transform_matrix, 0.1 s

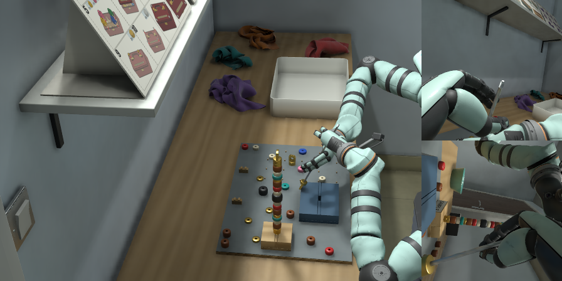R 544 -15 136, 82 41 -40, -21 86 46, 0, tips 13 35 104, 20 43 105, 5 43 104. L 478 -25 239, 0 -90 -44, -90 19 -39, 24, tips 13 -21 104, 18 -57 105, 3 -58 105. Base. Camera 516 1463 1176, 17 -83 -54, -98 -16 -5
right matrix: -0.538 -0.208 0.817 0.544 0.293 0.863 0.412 -0.015 -0.791 0.461 -0.403 0.136; gripper: 0.000; thumb: 0.013 0.035 0.104; index: 0.020 0.043 0.105; middle: 0.005 0.043 0.104
left matrix: -0.429 -0.903 0.004 0.478 -0.403 0.187 -0.896 -0.025 0.808 -0.386 -0.445 0.239; gripper: 0.024; thumb: 0.013 -0.021 0.104; index: 0.018 -0.057 0.105; middle: 0.003 -0.058 0.105
base: 0.000 0.000 0.000

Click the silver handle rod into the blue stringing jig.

right matrix: -0.538 -0.209 0.817 0.544 0.293 0.863 0.413 -0.015 -0.791 0.461 -0.403 0.136; thumb: 0.013 0.037 0.103; index: 0.020 0.041 0.104
left matrix: -0.429 -0.903 0.005 0.481 -0.404 0.187 -0.895 -0.041 0.808 -0.387 -0.445 0.231; thumb: 0.013 -0.020 0.104; middle: 0.004 -0.058 0.105
